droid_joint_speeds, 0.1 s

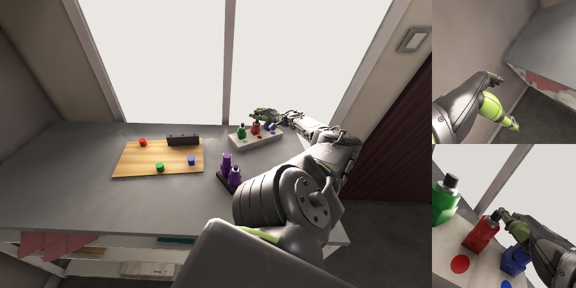R joints 125 118 -133 48 -24 29 98, 204 -853 42, 39 -25 -89, 74 -49 46, 0, tips 65 96 80, 23 81 105, 4 84 111, -13 78 106, -31 69 91. L joints 67 18 -39 93 32 -105 40, 579 112 232, 0 0 -100, -100 0 0, 96, tips 15 12 123, 21 -106 124, 4 -106 125, -13 -107 122, -28 -104 102. Torso joints 373. Base. Head -63 41. Camera 59 -77 570, 35 -67 -66, -89 -46 0

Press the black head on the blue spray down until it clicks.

[0.26, -0.01, -0.18, -0.19, 0.01, 0.08, -0.11, 1.00, 0.000, 0.000, 0.000, 0.000, 0.000, 0.000, 0.000, 0.000, 0.000, 0.000, 0.000, 0.000, 0.000, 0.000, 0.000, 0.01, -0.01, -0.01, -0.01, -0.01, 0.00, 0.00, 0.00, 0.000, 0.000, 0.000, 0.000, 0.000, 0.000, 0.000, 0.000, 0.000, 0.000, 0.000, 0.000, 0.000, 0.000, 0.000, 0.000, 0.000, 0.000, 0.00, 0.00, 0.00]
